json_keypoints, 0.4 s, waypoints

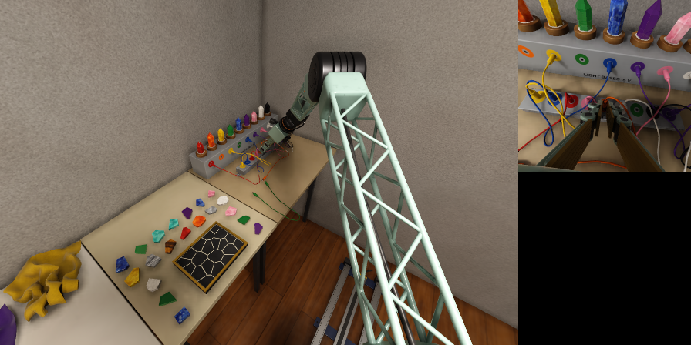R 1138 140 64, 36 46 -81, 78 -62 0, 10. Base. Head -2 40. Camera 64 207 774, 77 -3 -64, -4 -100 0
{"arm": {"points": [1093.7, 85.7, 161.2, 1125.6, 149.9, 63.7, 1149.4, 131.0, 63.8]}, "base": [0.0, 0.0, 0.000], "head": [-0.036, 0.697]}

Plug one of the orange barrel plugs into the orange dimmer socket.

{"arm": {"points": [1094.3, 86.1, 159.6, 1121.6, 153.2, 61.8, 1153.5, 127.7, 61.7]}, "head": [-0.025, 0.700]}
